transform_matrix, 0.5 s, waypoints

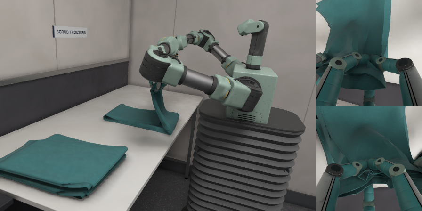R 467 -49 1020, 20 25 -95, 25 92 30, 4, tips 0 -13 145, 9 -1 145, -8 3 145. L 461 58 1019, 26 -27 -93, -34 87 -35, 4, tips 0 11 143, 10 -1 142, -7 -5 142. Base. Camera 94 1131 1299, 29 -91 -31, -94 -33 8
right matrix: -0.947 0.252 0.201 0.467 0.299 0.920 0.252 -0.049 -0.121 0.299 -0.947 1.020; gripper: 0.004; thumb: 0.000 -0.013 0.145; index: 0.009 -0.001 0.145; middle: -0.008 0.003 0.145
left matrix: -0.904 -0.337 0.261 0.461 -0.404 0.874 -0.269 0.058 -0.138 -0.349 -0.927 1.019; gripper: 0.004; thumb: 0.000 0.011 0.143; index: 0.010 -0.001 0.142; middle: -0.007 -0.005 0.142
base: 0.000 0.000 0.000

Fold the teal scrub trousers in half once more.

right matrix: -0.948 0.256 0.188 0.466 0.299 0.920 0.254 -0.049 -0.108 0.297 -0.949 1.020; gripper: 0.039; thumb: 0.000 0.016 0.125; index: -0.029 -0.017 0.109; middle: 0.030 -0.017 0.109
left matrix: -0.904 -0.336 0.263 0.459 -0.404 0.875 -0.269 0.057 -0.140 -0.349 -0.927 1.020; gripper: 0.025; thumb: 0.000 -0.012 0.128; index: -0.021 0.012 0.116; middle: 0.022 0.012 0.117
base: 0.030 0.003 0.000
